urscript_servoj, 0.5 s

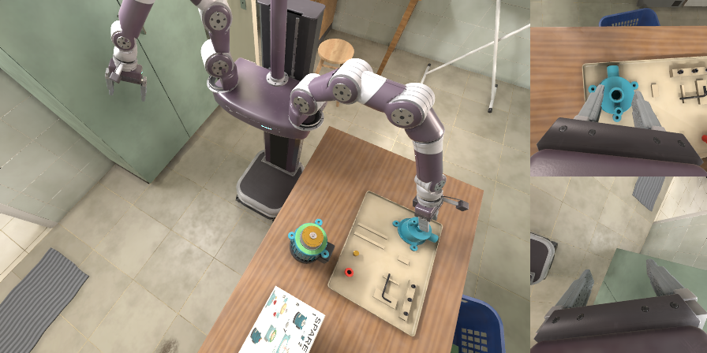R joints 43 -9 22 121 0 21 99, 323 -430 354, 32 -29 -90, 54 -73 42, 94. L joints 83 45 30 73 62 5 112, 146 747 132, 13 49 -86, 97 -25 1, 50. Torso joints 750. Base. Camera 640 377 1004, -37 -25 -89, -50 86 -3
servoj([0.7463, -0.1649, 0.3832, 2.1152, 0.0083, 0.3661, 1.7292]) # right
rq_move(0) # right
servoj([1.4459, 0.7867, 0.5160, 1.2672, 1.0819, 0.0812, 1.9550]) # left
rq_move(118) # left
set_torso([0.750])
set_base([0.000, 0.000, 0.0000])

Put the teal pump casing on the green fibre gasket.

servoj([0.7469, -0.1646, 0.3834, 2.1149, 0.0093, 0.3659, 1.7278]) # right
servoj([1.4434, 0.8404, 0.6437, 1.0911, 1.1329, 0.0777, 1.9057]) # left
